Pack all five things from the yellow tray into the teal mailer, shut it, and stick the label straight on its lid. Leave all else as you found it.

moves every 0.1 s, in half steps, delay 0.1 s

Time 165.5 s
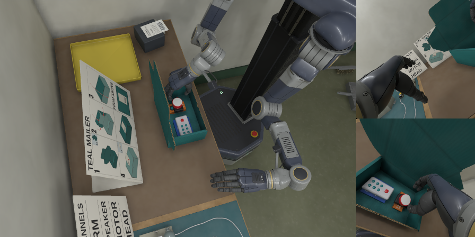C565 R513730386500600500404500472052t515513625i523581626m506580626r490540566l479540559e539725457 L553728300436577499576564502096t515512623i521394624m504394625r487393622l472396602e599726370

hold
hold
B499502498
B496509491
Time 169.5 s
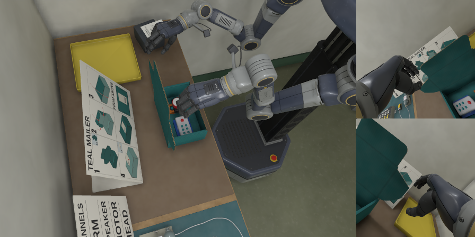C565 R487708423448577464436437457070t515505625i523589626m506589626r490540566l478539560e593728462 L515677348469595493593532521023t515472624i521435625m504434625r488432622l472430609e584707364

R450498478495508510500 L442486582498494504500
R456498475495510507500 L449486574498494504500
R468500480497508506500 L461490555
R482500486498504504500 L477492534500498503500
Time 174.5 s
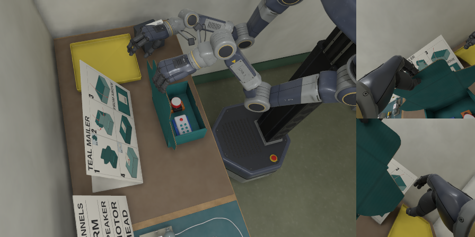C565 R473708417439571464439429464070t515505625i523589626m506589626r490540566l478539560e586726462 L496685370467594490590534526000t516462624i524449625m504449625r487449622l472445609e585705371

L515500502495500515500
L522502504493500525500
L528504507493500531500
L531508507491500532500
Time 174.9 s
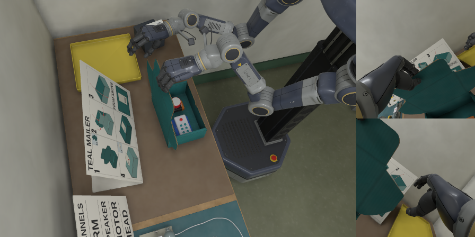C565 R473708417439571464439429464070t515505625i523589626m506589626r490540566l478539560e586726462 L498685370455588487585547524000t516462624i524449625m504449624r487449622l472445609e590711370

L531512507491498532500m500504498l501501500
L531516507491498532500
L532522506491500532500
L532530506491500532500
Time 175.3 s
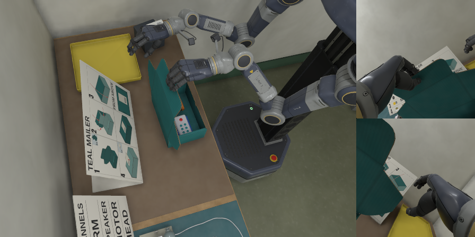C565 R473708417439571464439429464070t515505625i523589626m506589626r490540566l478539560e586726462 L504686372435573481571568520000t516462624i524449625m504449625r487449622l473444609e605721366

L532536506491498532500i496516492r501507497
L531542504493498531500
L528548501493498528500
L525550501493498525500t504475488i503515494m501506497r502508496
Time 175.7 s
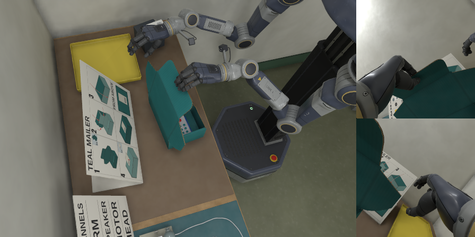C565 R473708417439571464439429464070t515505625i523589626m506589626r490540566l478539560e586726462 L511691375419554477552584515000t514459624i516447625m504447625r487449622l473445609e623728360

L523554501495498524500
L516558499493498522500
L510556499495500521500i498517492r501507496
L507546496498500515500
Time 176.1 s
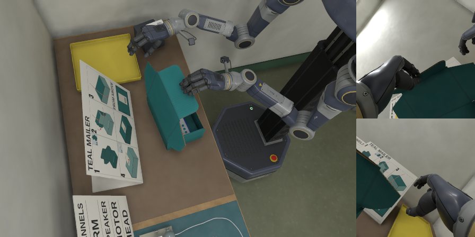C565 R473708417439571464439429464070t515505625i523589626m506589626r490540566l478539560e585726462 L516700376410536474535593509000t516461624i522448626m505448625r488449622l473446609e636730355

L506532497498498510500t501480492i499512495m500504499r501504498
L503520494t501492498i502505499m500501500r501502500
L499512493t501500500i502499500m500499500r500499500l500499500
L496504493503500494500t501501500i501498500m500498500r500498500l500497500
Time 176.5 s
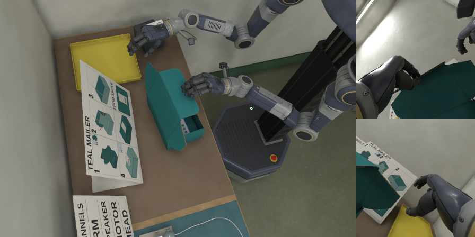C565 R473708417439571464439429464070t515505625i523589626m506589626r490540566l478539560e585726462 L517704376408529473528596507000t516463625i521448626m505447625r488449622l473446609e639730353

L497498494t500502499i501496500m500497500r500497500l500496500
L499492496503498494500t500503499i501496500m500496500r500496500l500495500
L502488496502498493500i501494500m500496500r500492500l500496500
L507480499502500493500t500510500i500489499m500488500r500487500l500492500
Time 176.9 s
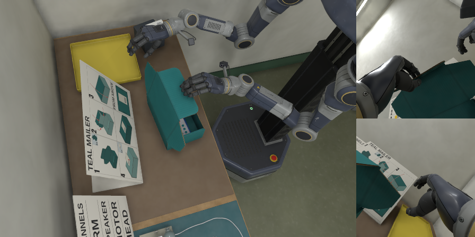C565 R473708417439571464439429464070t515505625i523589626m506589626r490540566l478539560e585726462 L517703376409532474531595509008t516465624i522442626m505442625r488444622l474441609e639730354

L514474498503500492500t500518501i501476499m499482500r500477499l500486501
L522468491503502489500t499524501i500472497m499471498r500479500l499478501
L531466477503504486500t499522500i498474497m499475497r500479500l498475499
L535472449503508486500i498490500m499483498r500488500l500485499
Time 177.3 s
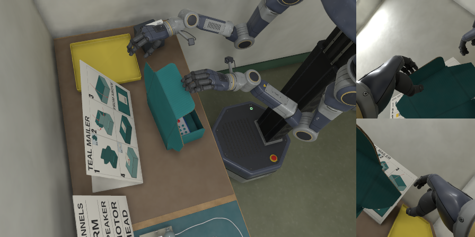C565 R473708417439571464439429464070t515505625i523589626m506589626r490540566l478539560e586726462 L520697375412540476539592510056t515486625i523414624m504416625r488419622l473420610e639730353

L536480427503512486500i499500502m500497501l501495499
L535486425502512487500m500503502l500498499
L528490433502510490500
L524494437502510490500m500503501
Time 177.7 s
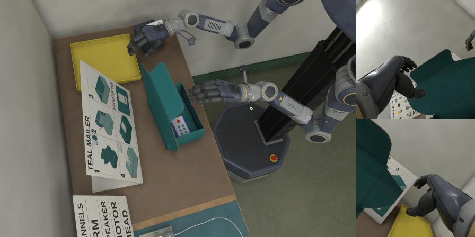C565 R473708417439571464439429464070t515505625i523589626m506589626r490540566l478539560e586726462 L528693361415549484549587508071t515496624i521410625m504409625r488410622l473409609e649729351

L518498440502510490500l500501501e517496495
L510502442502508490500
L505506444502508490500l500501500
L497510440502508490500l500499500
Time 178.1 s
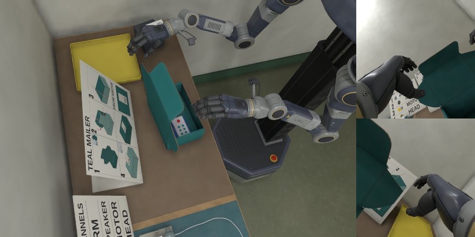C565 R473708417439571464439429464070t515505625i523589626m506589626r490540566l478539560e586726462 L531694347418556490556583506070t515496624i521410626m504411626r488410622l472409609e653728351

L486518437500510492500
L479522433500510492500l500500501
L472526422502510490500l500501500
L467530416501510489500
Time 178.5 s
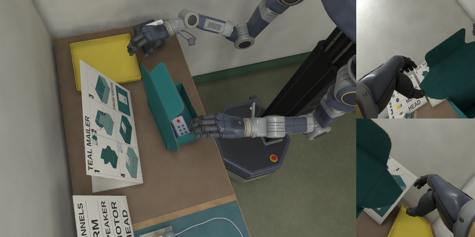C565 R473708417439571464439429464070t515505625i523589626m506589626r490540566l478539560e586726462 L527698333422562496562578502070t515496624i521410626m504411626r488410622l472409609e646729355

L461528425499510490500l500498499
L458524436500506492500
L451518455500502492500l499496499
L444512478499498493500
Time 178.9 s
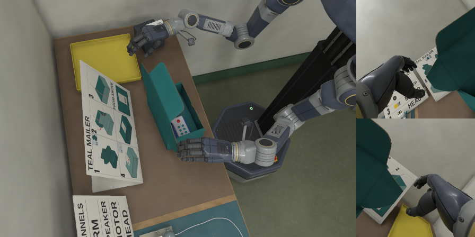C565 R473708417439571465439429464070t515505625i523589626m506589626r490540566l478539560e586726462 L518705317427568501568573499070t515496624i521410626m504411626r488410622l474412609e622728361

L444508492499494496500e447480510
L446506498500492497500
L459504500499494499500
L473502497499496499500
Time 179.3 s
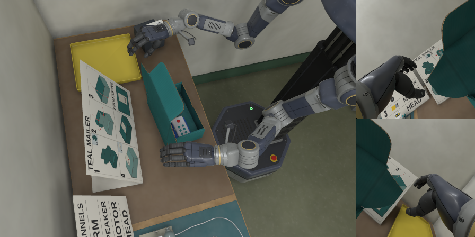C565 R473708417439571464439429464070t515505625i523589626m506589626r490540566l478539560e586726462 L505707315429570499570571502070t515496624i521410626m504411626r488410622l472408608e609723362

L487500498
L497498500500498500500
hold
hold
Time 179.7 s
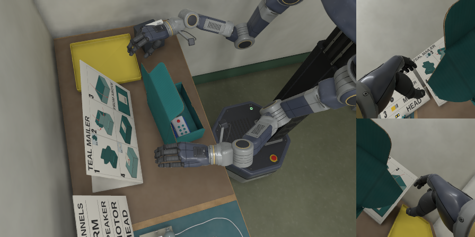C565 R473708417439571464439429464070t515505625i523589626m506589626r490540566l478539560e586726462 L502707314430571498571570502070t515496624i521410626m504411626r488410622l472408608e606722363

R495498491500498500500 L501500501500498500500
R487498482500496500500 L500500503500494500500
R477498472500492500500 L497500506500492500500
R473498465499490501500 L495498507500490500500
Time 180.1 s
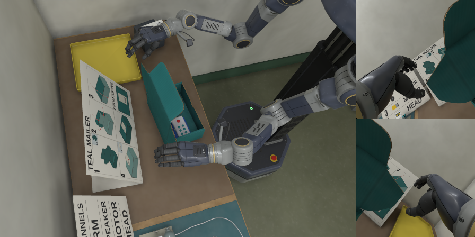C565 R471708414440571463440429463070t515505625i523589626m506589626r490540566l478539560e584725462 L502708315430571495571570505070t515496624i521410626m504411626r488410622l472408608e606722363

R473498462499490501500 L495500507500490500500
R479500465500492500500 L498500510500490500500
R497500473500494500500 L506500516
R515500484 L513502520501496501500
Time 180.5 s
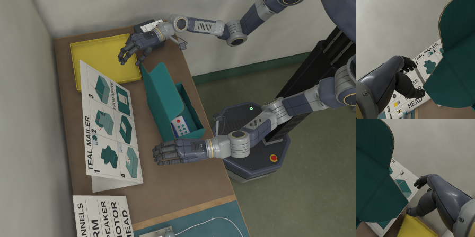C565 R465708406443571459442429459070t515505625i523589626m506589626r490540566l478539560e576722462 L501708317430571491570570510070t515496624i521410626m504411626r488410622l472408608e608723366

R529500496496500498500 L523502519504496502500
R535500506494502497500 L532502520506498500500
R538504509493504495500t501500500 L533502518507496502500
R537504504490506492500 L530502521511494501500
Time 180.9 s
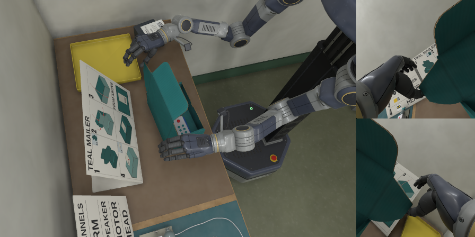C565 R471709406444570457441429461069t513505624i523589626m506589626r490540566l478539560e580724461 L506708321430571491570571514070t513496624i521410626m504411626r488410622l472408608e615725367

R537504499492506488500 L527504527514494498500t503500501
R539504492494506487500t505499500 L523504531514494498500
R537504485495508486500t508500501 L517504536514494495500t508499501
R538506479495508483500t510500501 L511506539516492491500t511498501e505498523
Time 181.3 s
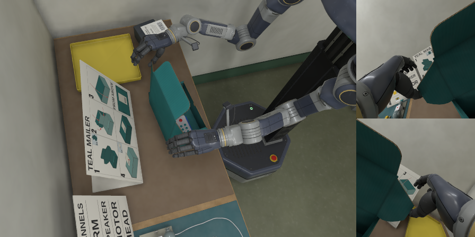C565 R479710406447572456434432468070t508504624i523589626m506589626r490540566l478539560e587726460 L512709326431572494569568523071t508497624i521410626m504411626r488410622l472408608e624727367

R532508476494508478500t511501501 L504508537519492488500t511498500e491492532
R522508474494506476500t509501500 L498508537521494484500t509498500
R517506471494502473500 L493506534523496484500
R514504468493498471500 L489506532525502486500
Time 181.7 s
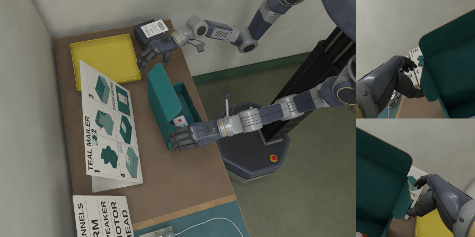C565 R485711401458579455422443473070t518504625i523589626m506589626r490540566l478539560e588727457 L513711334439579501574557536069t518495624i521410626m504411626r488410622l472408608e623726372

R510504469491490476500 L486504529525512488500t502499500
R507502472487480480500t502501500 L488502525524520494500
R507496480484474485500t501501500 L491498517521526500500t501500500
R505492487483472491500e472488517 L494492511518528505500t500501500
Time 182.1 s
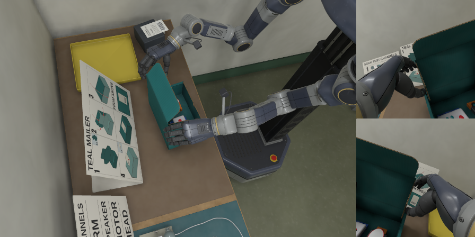C565 R487713395478581446416456468070t518504624i523589626m506589626r490540566l478539560e582725457 L510712340446581522582545536069t518495624i521410626m504411626r488410622l472408608e614723376

R506490492483470494500t501500500 L500488508518530508500
R506488492483468496500t500501500 L500488508517532509500
R506488492483468496500t500501500 L498488507517532509500t501499500
R505490493482470495500t500501500i501499499 L498488504515530508500t501498500
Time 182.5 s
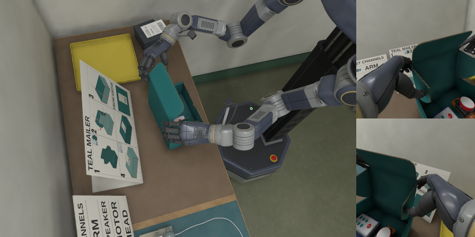C565 R489710392496574433423455455070t517504624i523590626m506589626r490540566l478539560e576722460 L509710343450574545586546522071t516497624i521410626m504411626r488410622l472408608e607721372

R503490494485476495500t500501500 L500492506514524506500
R504492496490482498500 L501492504510516505500t501497501
R506494497494490500500 L503494503506508503500
Ri500500501
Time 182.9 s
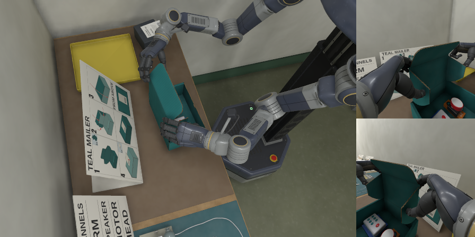C565 R489709391509567427430452447070t515504624i524589625m506589626r490540566l478539560e570719460 L509708344455568559587548511071t515497624i521410626m504411626r488410622l472408608e600718368

L503500500500500500500t501497500
Rt501502501
Lt501499500
R509500498501502499500 L506500500t500499500i500501500m500501500r500506500l500506501
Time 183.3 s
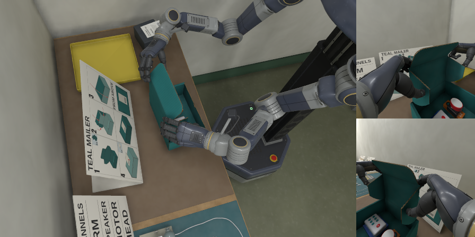C565 R490709391510567426430452447071t515504624i524590626m506589626r490540566l478539560e570719460 L509708345455567559587548511070t515496625i521410626m504411626r488410622l472408608e600718368

R517504501500502500500 L511504501500502500500t500498500i500502500r500501500l500501500
R528512507495500507500t501502500m500499500r500500499 L524512505500504508500r500499500l500498499
R535518511489498515500r500500498l500500498 L534518510498504518500l500496499e542520508
R538522512485492519500r500500497 L536522513499508523500t501500500i500499500m500499500l500501500
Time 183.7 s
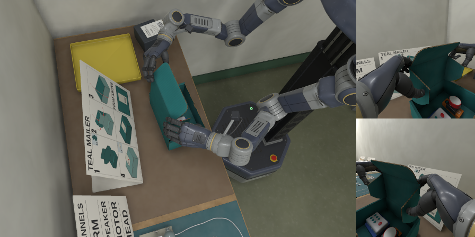C565 R493710392507566425432448448068t514506625i524589626m506589626r490540566l478539560e574721460 L512710345454566560585552509068t515495624i521412626m504412626r488411622l473409608e603720368

R535526511484488520500t501501500i500499500 L535526514499512525500t501501500l500502501
R532532511485486519500t501500500m500498500l501501499 L532532511497514527500
R531534510485486519500 L529534511497514527500
R528536507486490521500t501499500m500499500 L526534511498512524500t500501500l500498499
